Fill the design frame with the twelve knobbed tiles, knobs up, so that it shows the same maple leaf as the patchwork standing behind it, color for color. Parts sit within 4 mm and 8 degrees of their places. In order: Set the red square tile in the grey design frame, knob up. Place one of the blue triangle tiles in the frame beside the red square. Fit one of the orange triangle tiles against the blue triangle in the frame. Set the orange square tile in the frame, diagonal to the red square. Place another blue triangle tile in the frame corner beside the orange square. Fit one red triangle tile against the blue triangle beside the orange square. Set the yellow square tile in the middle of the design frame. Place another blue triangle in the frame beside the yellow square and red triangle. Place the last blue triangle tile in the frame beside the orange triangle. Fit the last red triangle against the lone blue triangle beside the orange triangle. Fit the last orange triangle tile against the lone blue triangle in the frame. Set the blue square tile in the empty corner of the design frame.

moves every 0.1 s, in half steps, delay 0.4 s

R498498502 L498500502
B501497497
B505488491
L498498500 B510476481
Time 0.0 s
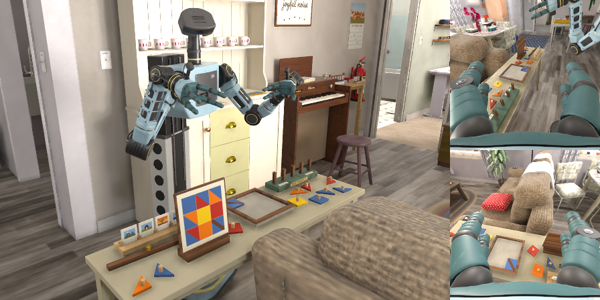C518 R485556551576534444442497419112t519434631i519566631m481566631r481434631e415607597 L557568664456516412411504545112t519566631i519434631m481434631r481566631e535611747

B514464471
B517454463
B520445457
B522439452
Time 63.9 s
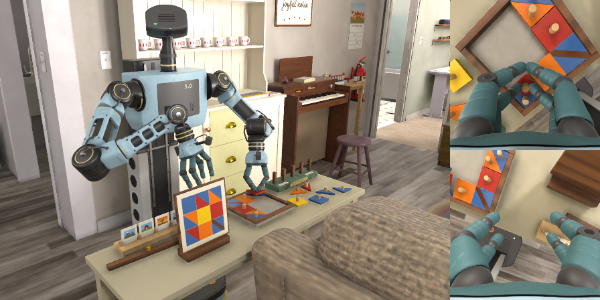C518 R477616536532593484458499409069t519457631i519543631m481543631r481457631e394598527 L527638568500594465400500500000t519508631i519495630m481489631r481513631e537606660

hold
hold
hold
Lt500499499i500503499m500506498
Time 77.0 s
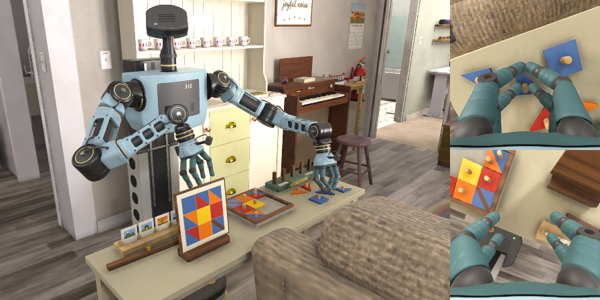C518 R477616536532593484458499409069t519457631i519543631m481543631r481457631e394598527 L598646588514593467408500461000t519507631i519494631m481489631r481513632e546593669

L421440474502490500500
L396450464500488500500
L380468458500488500500
L373486455500488500500
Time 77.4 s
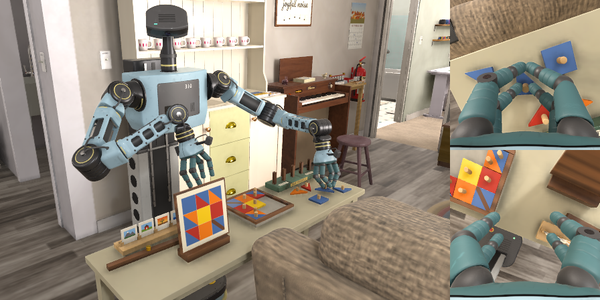C518 R477616536532593484458499409069t519457631i519543631m481543631r481457631e394598527 L597641587514593467408500460000t519507630i519495630m481489632r481513632e547592670

L369496453500488500500
L369500453500488500500e479536459
L369502453500488502500e474540452
L371506455500488502500t500499499i500503498
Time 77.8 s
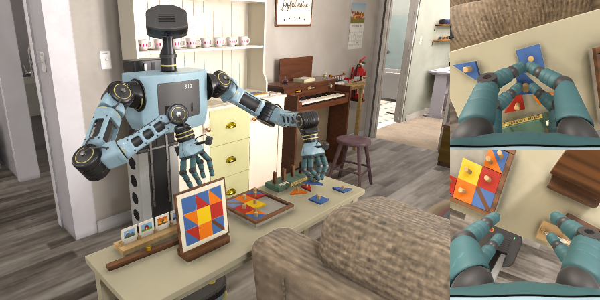C518 R477616536532593484458499409069t519457631i519543631m481543631r481457631e394598526 L582633582517593468411501454000t519508630i519495630m481490632r481513632e546593671

L376508458500488502500
L388510461500488500500
L413508471500490500500i500503499e490508456
L440506480500492500500t500498500e496500469
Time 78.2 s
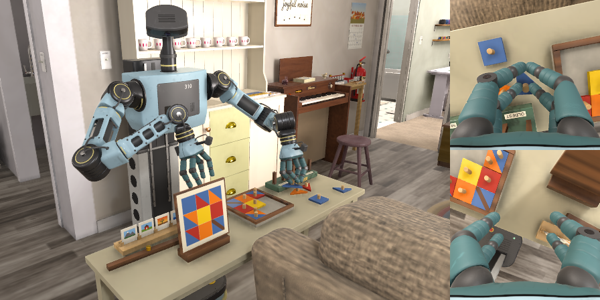C518 R477616536532593484458499409069t519457631i519543631m481543631r481457631e394598526 L561633574520593469415501448000t519508630i519495630m481490632r481513632e543598665

L469502490
hold
L496500501
Lt500498499
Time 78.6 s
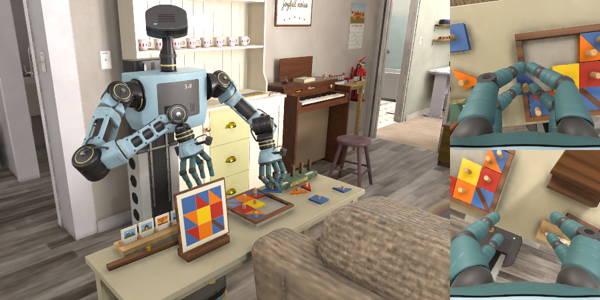C518 R477616536532593484458499409069t519457631i519543631m481543631r481457631e394598527 L542634567522593471418501442000t519508630i519495630m481490632r481513632e539603657

hold
hold
hold
hold
L502498502
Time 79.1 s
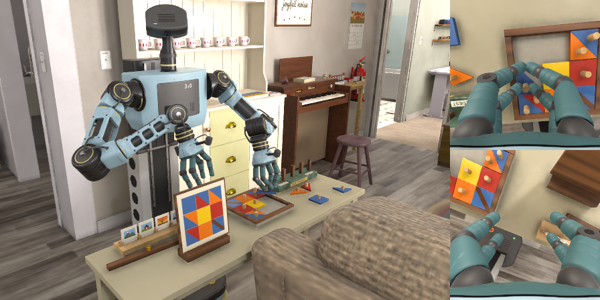C518 R477616536532593484458499409069t519457631i519543631m481543631r481457631e394597527 L538635566522593471420501441000t519508630i519494630m481490632r481513632e539603655

hold
hold
L500500502
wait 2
L499510504498496500500
L499520504498494500500
L499528504498494500500
L499528504500496500500
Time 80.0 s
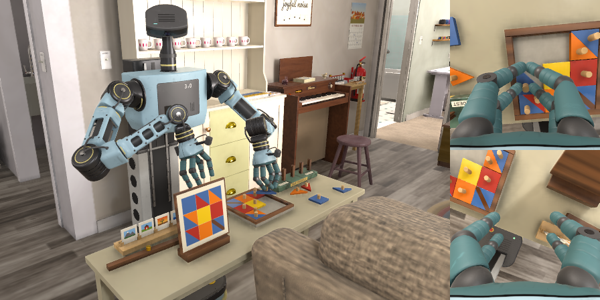C518 R477616536532593484458499409069t519457631i519543631m481543631r481457631e394597527 L538635566522593471420501441000t519508630i519494630m481490632r481513632e539603655

L499524504
L498518504
L497512506
L497508508
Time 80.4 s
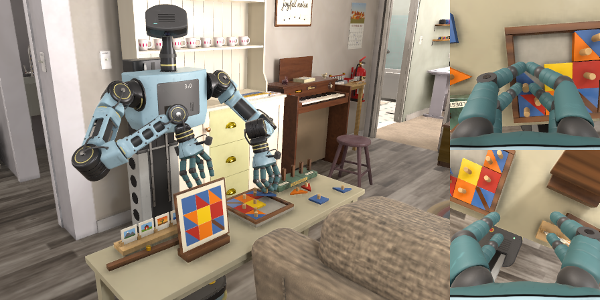C518 R477616536532593484458499409069t519457631i519543631m481543631r481457631e394597527 L538637566523593471421500439000t519508630i519494630m481490632r481513632e539603656

L497504506
hold
hold
hold
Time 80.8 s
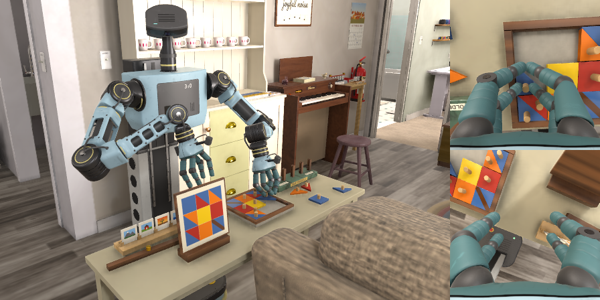C518 R477616536532593484458499409069t519457631i519543631m481543631r481457631e394597527 L538641567523593472422500438000t519508630i519494630m481490632r481513632e538604657

hold
L500498502m500507497
Lt500502500i500498500m500502498r500497498
L500496502t500510501i500489501m500494499r500504499
Lt500514500i500483500m500488499r500509499
L498496502t500513501m500488500r500510500
L498494502i500490500r500507500
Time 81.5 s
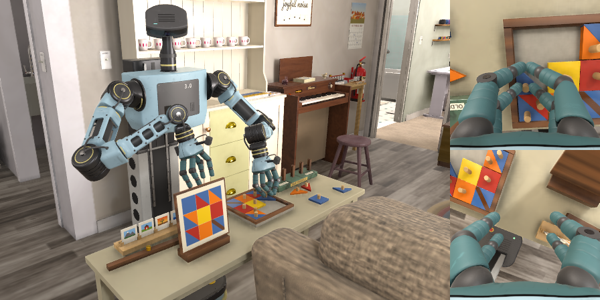C518 R477616536532593484458499409069t519457631i519543631m481543631r481457631e394597527 L538642567523593472422500438000t519508630i519494630m481489632r481513632e538604657

L500488502t500503500m500496500
L506478503
L523466509
L544458516498500500500
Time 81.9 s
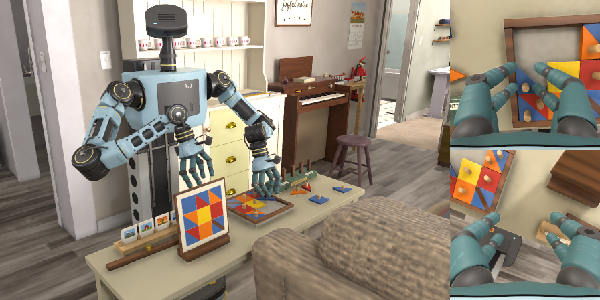C518 R477616536532593484458499409069t519457631i519543631m481543631r481457631e394597527 L538641567523593472422500438026t519521631i519480631m481479631r481521631e538604657

L573458526
L597464533498500498500
L614478539498500498500e524470545
L620488540498500498500e520472547
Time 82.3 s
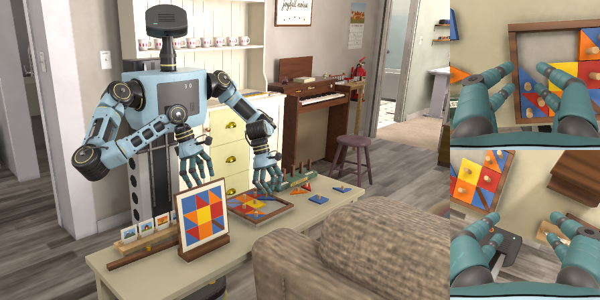C518 R477616536532593484458499409069t519457631i519543631m481543631r481457631e394597527 L540638568523593472422500438030t519523631i519477631m481477631r481523631e539603657

L622496542498500498500e514476544
L622498542496500498500
L622498542
L622500542
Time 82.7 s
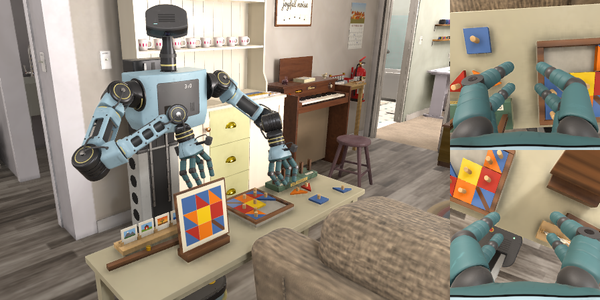C518 R477616536532593484458499409069t519457631i519543631m481543631r481457631e394597527 L556632573523593470421500438030t519523631i519477631m481477631r481523631e544598663

L622500542498500498500
L622504542499500496500
L622512542
L620522540497500496500
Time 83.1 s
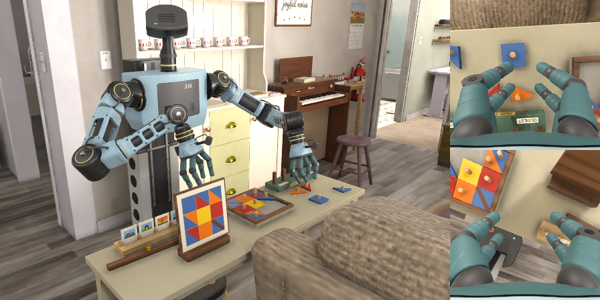C518 R477616536532593484458499409069t519457631i519543631m481543631r481457631e394598527 L577632580523592469421499438030t519523631i519477631m481477631r481523631e546594670

L614530537
L602536535
L579532528
L554526519
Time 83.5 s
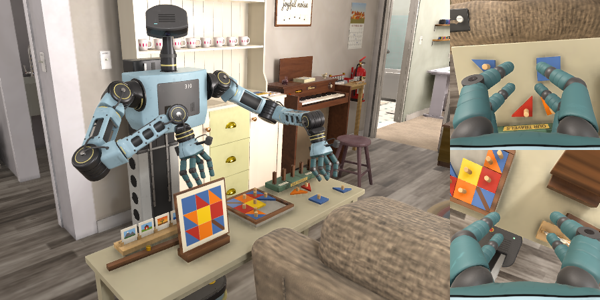C518 R477616536532593484458499409069t519457631i519543631m481543631r481457631e394598527 L597634587524592468421500439030t519523631i519477631m481477631r481523631e548590672

L527514510
hold
L500500502498500498500
hold
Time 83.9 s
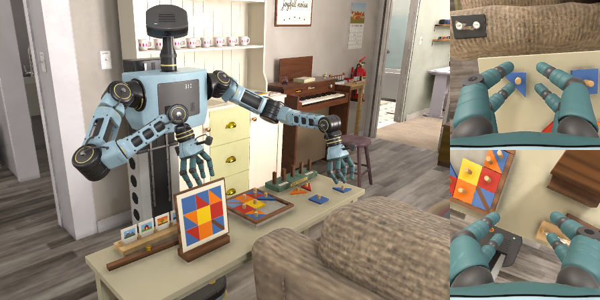C518 R477616536532593484458499409069t519457631i519543631m481543631r481457631e394598527 L615639592525591467421499439030t519523631i519477631m481477631r481523631e549589668

hold
hold
hold
L496498499
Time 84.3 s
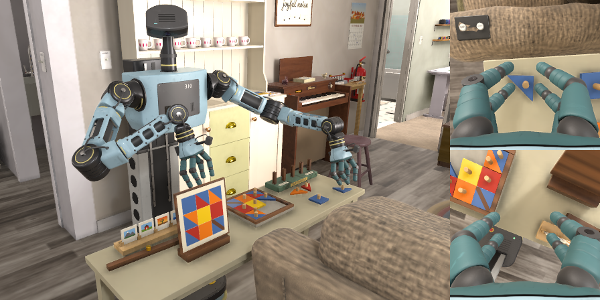C518 R477616536532593484458499409069t519457631i519543631m481543631r481457631e394598527 L617641593525591467421499439030t519523631i519477631m481477631r481523631e549589666

hold
L496498499
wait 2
L496508498t500495500i500505500m500505500r500495500
L496518498
L498524500502500498500m500505500r500495500
L498522500t500495500i500505500m500505500r500495500
Lt500495500i500505500m500505500r500495500
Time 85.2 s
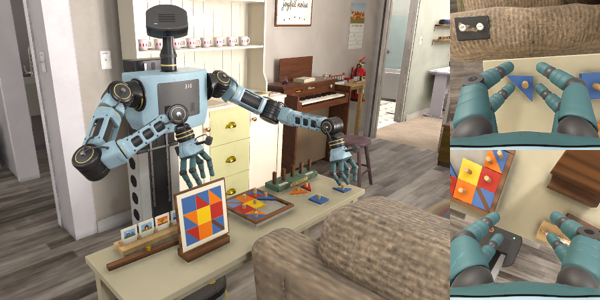C518 R477616536532593484458499409069t519457631i519543631m481543631r481457631e394598527 L617641593525591466421499439030t519523631i519477631m481477631r481523631e549589667

Lt500495500i500505500m500505500r500495500
L498500502t500495500i500505500m500505500r500495500
Lt500495500i500505500m500505500r500495500
Lt500495500i500505500m500505500r500495500
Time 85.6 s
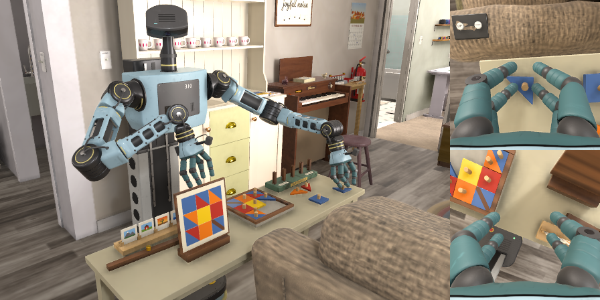C518 R477616536532593484458499409069t519457631i519543631m481543631r481457631e394598527 L617644593526591467421500439020t519518631i519482631m481482631r481518631e549590666

Lt500495500i500505500m500500499r500500499
Lt500495500i500505500m500500499r500500499
Lt500496500i500505500
Lt500499499i500502499m500504499r500496499
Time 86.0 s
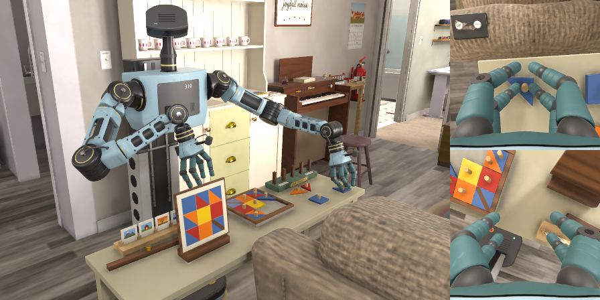C518 R477616536532593484458499409069t519457631i519543631m481543631r481457631e394598527 L617645592526591467421501439008t519511631i519488631m481487631r481513631e549590665

L498494500t500496498i500506497m500509497r500491497
L496482499t500498498i500504497m500506498r500494498
L492468497t500498499i500503498
L475450487
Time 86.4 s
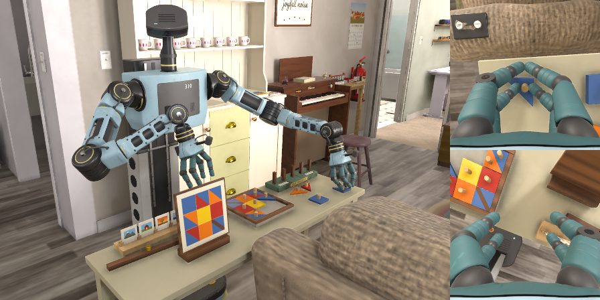C518 R477616536532593484458499409069t519457631i519543631m481543631r481457631e394598527 L617645592526591467421501439000t519506631i519492632m481487631r481513631e549590665

L457438474498498500500e501498506
L431440457
L410450444500496500500
L396470434
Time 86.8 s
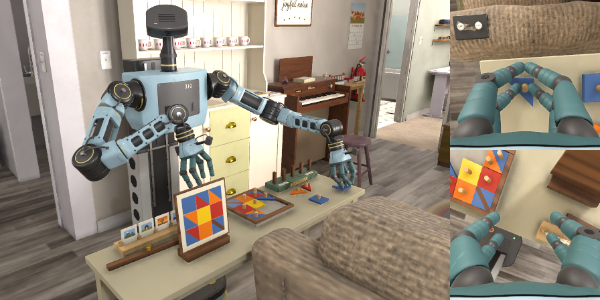C518 R477616536532593484458499409069t519457631i519543631m481543631r481457631e394598527 L616642592526591467421501439000t519506630i519493630m481488631r481512631e549589666

L390484429
L388494427500498502500
L386498427500498502500
L386498429500496502500
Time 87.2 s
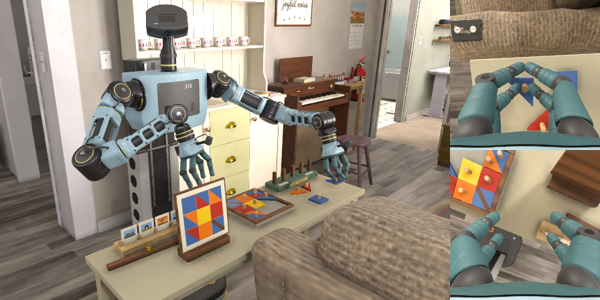C518 R477616536532593484458499409069t519457631i519543631m481543631r481457631e394598527 L605633585527591467422501437000t519506630i519493630m481488631r481512631e549589667

L386498429e481528447
L386500429500496500500e477528441
L388500429e474528434
L388498429498496500500
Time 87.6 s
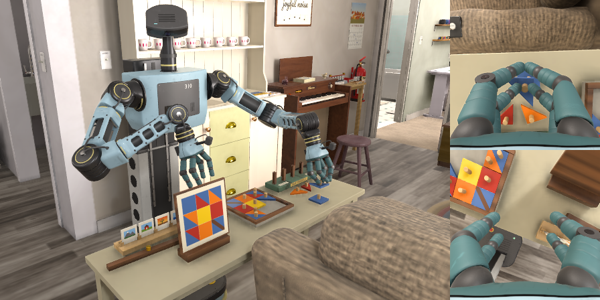C518 R477616536532593484458499409069t519457631i519543631m481543631r481457631e394598527 L587632573527591468423501436000t519506630i519493630m481488631r481512631e548592663

L388500429
L386502429e473506426
L388506429500498500500e475494424
L394506434500498500500e481482425
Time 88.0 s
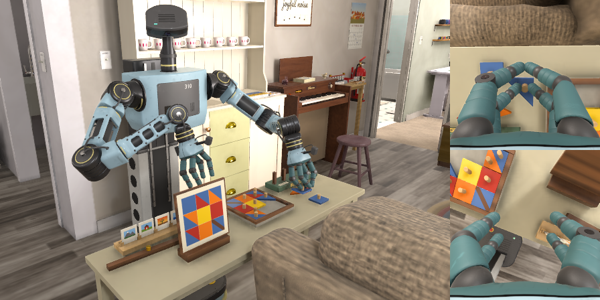C518 R477616536532593484458499409069t519457631i519543631m481543631r481457631e394598527 L568632560528591469424501435000t519506630i519493630m481488631r481512631e544596654

L405508439500496500500e481482431
L425506454e483486445
L448506469e487490462
hold
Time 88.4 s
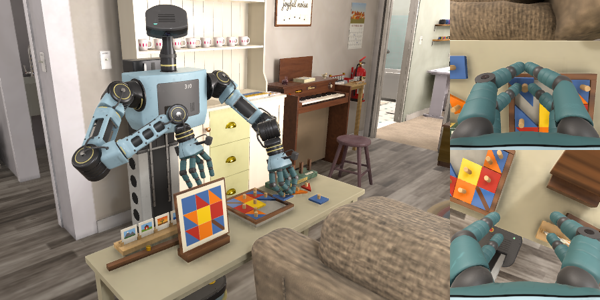C518 R477616536532593484458499409069t519457631i519543631m481543631r481457631e394598527 L549633548529591469426501433000t519506630i519493630m481488631r481512631e540598642

hold
L498498502
hold
hold
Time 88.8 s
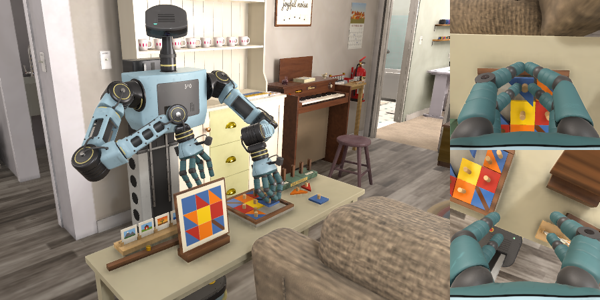C518 R477616536532593484458499409069t519457631i519543631m481543631r481457631e394598527 L537634540529591470427501432000t519506630i519493630m481488631r481512631e537596632

hold
hold
L502500502
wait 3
L501512504500500502500
L501522504
L501530504502500502500
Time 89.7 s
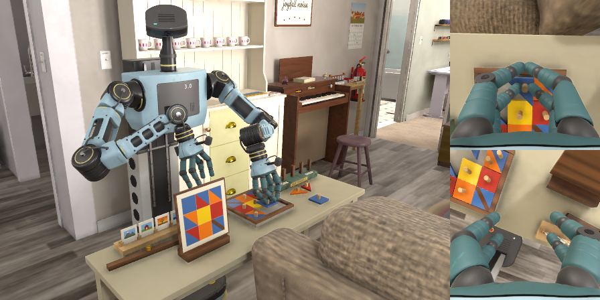C518 R477616536532593484458499409069t519457631i519543631m481543631r481457631e394598527 L537634540529591469426501432000t519506630i519493630m481488631r481512631e537595631

L500528502
L498524500
L498518500
L498512500
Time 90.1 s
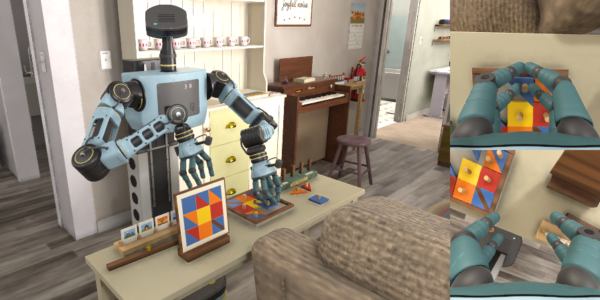C518 R477616536532593484458499409069t519457631i519543631m481543631r481457631e394598527 L537637540528591469426500432000t519506630i519493630m481488631r481512631e537596631

L496508498
hold
hold
hold
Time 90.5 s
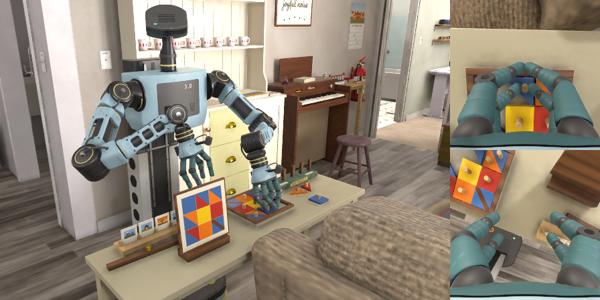C518 R477616536532593484458499409069t519457631i519543631m481543631r481457631e394598527 L537641540528591470426500432000t519506630i519493630m481488631r481512631e536597631

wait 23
Lt500500499i500502499m500504499r500496499
L500498502t500506500i500495500m500499499r500501499
Lt500514501i500488501m500492500r500508500
L500496502t500516501i500485501m500489500r500510500
Lr500509501
L500494502i500493500
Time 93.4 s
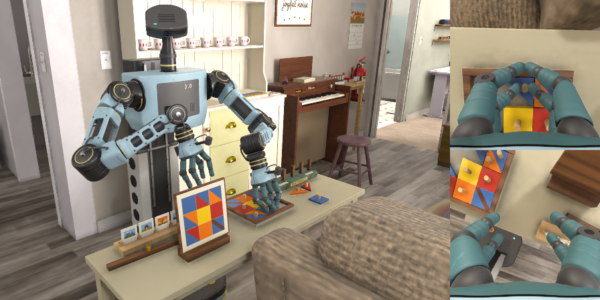C518 R477616536532593484458499409069t519457631i519543631m481543631r481457631e394598527 L536642539528591470426500432000t519506630i519493630m481488631r481512631e535597631

L501486504m500498500r500503500
L503478508r500501500
L515466522500498500500
L531458542
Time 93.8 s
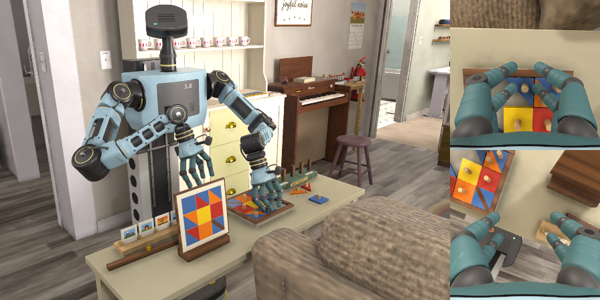C518 R477616536532593484458499409069t519457631i519543631m481543631r481457631e394598527 L536641539528591470426500432025t519522631i519480631m481479631r481521631e535597631

L552458569500496500500
L567464591500496502500
L577478605
L582490611502496502500e537490608
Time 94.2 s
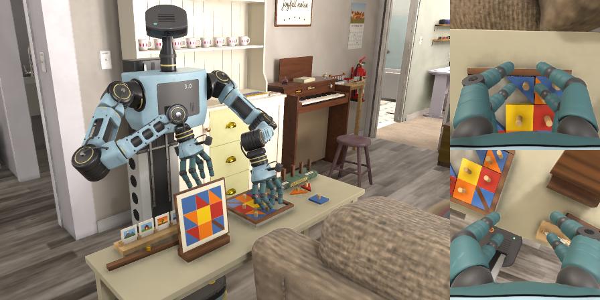C518 R477616536532593484458499409069t519457631i519543631m481543631r481457631e394598527 L537638540528591470427500432030t519523631i519477631m481477631r481523631e536596632

L582498613502496500500e528488611
L584502614502494500500
L582502613502494500500
L584506614
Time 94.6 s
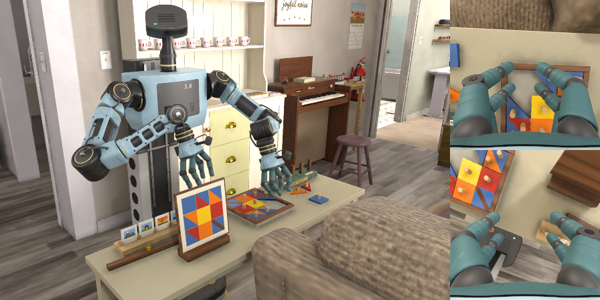C518 R477616536532593484458499409069t519457631i519543631m481543631r481457631e394598527 L547632553528591470428499431030t519523631i519477631m481477631r481523631e544594644

L582514613502496500500
L582524611502496500500
L577532607502494500500
L570536596
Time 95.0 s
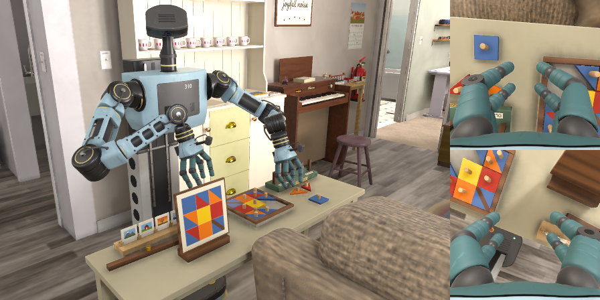C518 R477616536532593484458499409069t519457631i519543631m481543631r481457631e394598527 L561632572528591471430499429030t519523631i519477631m481477631r481523631e548591664

L555532576502496500500
L538524553
L518514529
L506506513500498500500
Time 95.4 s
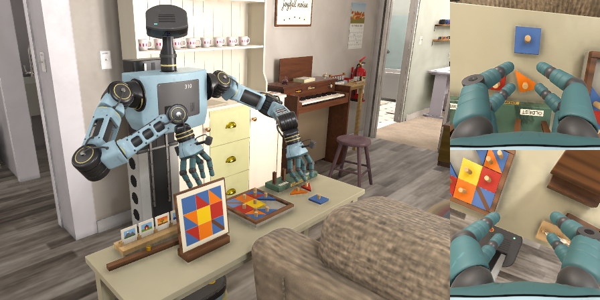C518 R477616536532593484458499409069t519457631i519543631m481543631r481457631e394598527 L575636591529592472432499427030t519523631i519477631m481477631r481523631e549584682

hold
L498498500
hold
hold
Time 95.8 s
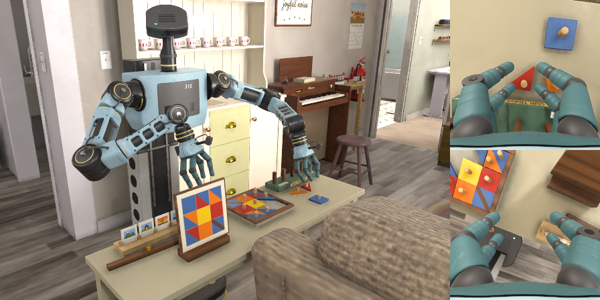C518 R477616536532593484458499409069t519457631i519543631m481543631r481457631e394598527 L583641601529592474433500426030t519523631i519477631m481477631r481523631e547579689

hold
hold
L496498499
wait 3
L498510498t500495500i500505500m500505500r500494500
L498522498500502500500
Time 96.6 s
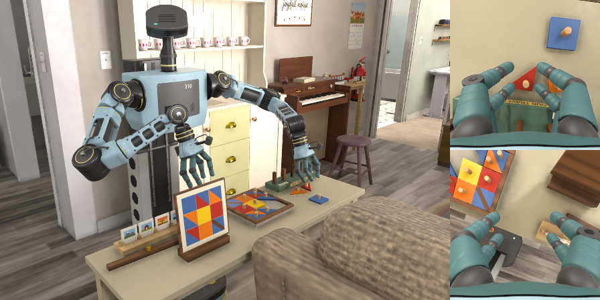C518 R477616536532593484458499409069t519457631i519543631m481543631r481457631e394598527 L583641601529592474433499426030t519523631i519477631m481477631r481523631e547579689

L498526498t500495500i500505500m500505500
L498522500t500495500i500505500m500505500r500494500
L498514500t500495500i500505500m500505500r500494500
Lt500495500i500505500m500505500
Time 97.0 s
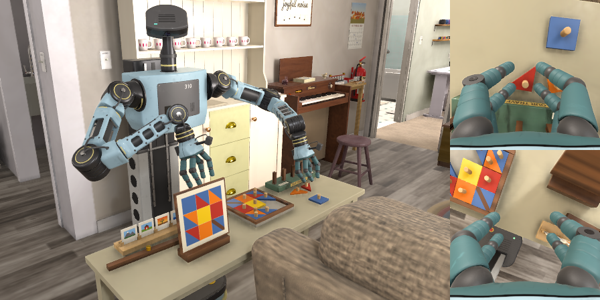C518 R477616536532593484458499409069t519457631i519543631m481543631r481457631e394598527 L583642601529592474433499426026t519521631i519479631m481479631r481521631e547580689

Lt500495500i500505500m500505500r500494500
Lt500495500i500505500m500505500r500494500
Lt500495500i500505500m500500499r500499500
Lt500495500i500505500m500500499
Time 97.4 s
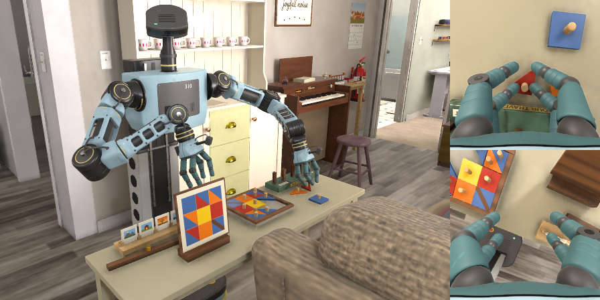C518 R477616536532593484458499409069t519457631i519543631m481543631r481457631e394598527 L583645601528592473433499426014t519515631i519485631m481485631r481514631e547581688

Lt500495500i500505500r500500499
Lt500496500i500505500
L498496502t500498498i500504498m500505498r500493497
L498494502t500495496i500509495m500510496r500487495
